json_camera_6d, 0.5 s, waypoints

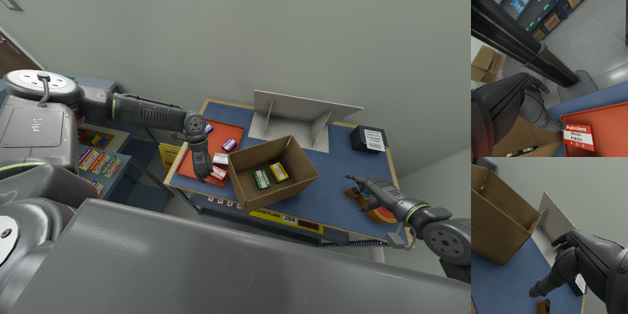R 351 104 474, -6 27 96, -22 -94 25, 61, tips 12 -11 103, 13 89 103, 5 37 62, -8 34 55, -18 33 50. L -119 57 608, 9 41 91, -9 -90 42, 42, tips 12 -2 105, 12 -76 105, 5 -37 62, -9 -34 55, -18 -33 50. Base. Head 12 60. Camera 1558, 0 -50 -87
{"right": {"position": [0.351, 0.104, 0.474], "rotation": [-0.973, 0.199, -0.118, -0.222, -0.943, 0.247], "gripper": 0.061, "thumb": [0.012, -0.011, 0.103], "index": [0.013, 0.089, 0.103], "middle": [0.005, 0.037, 0.062], "ring": [-0.008, 0.034, 0.055], "little": [-0.018, 0.033, 0.050]}, "left": {"position": [-0.119, 0.057, 0.608], "rotation": [-0.992, 0.118, 0.040, -0.090, -0.902, 0.421], "gripper": 0.042, "thumb": [0.012, -0.002, 0.105], "index": [0.012, -0.076, 0.105], "middle": [0.005, -0.037, 0.062], "ring": [-0.009, -0.034, 0.055], "little": [-0.018, -0.033, 0.050]}, "base": [0.000, 0.000, 0.000], "head": [0.203, 1.047]}

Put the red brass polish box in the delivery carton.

{"right": {"position": [0.351, 0.105, 0.473], "rotation": [-0.973, 0.199, -0.118, -0.223, -0.944, 0.245], "gripper": 0.061, "thumb": [0.013, -0.012, 0.103], "index": [0.013, 0.089, 0.104], "middle": [0.005, 0.037, 0.062], "ring": [-0.008, 0.034, 0.055], "little": [-0.018, 0.033, 0.050]}, "left": {"position": [-0.083, 0.051, 0.696], "rotation": [-0.889, -0.265, 0.373, 0.391, -0.863, 0.320], "gripper": 0.042, "thumb": [0.013, -0.002, 0.105], "index": [0.013, -0.076, 0.105], "middle": [0.005, -0.037, 0.062], "ring": [-0.009, -0.034, 0.055], "little": [-0.018, -0.033, 0.049]}, "base": [0.000, 0.000, 0.000], "head": [0.201, 1.047]}
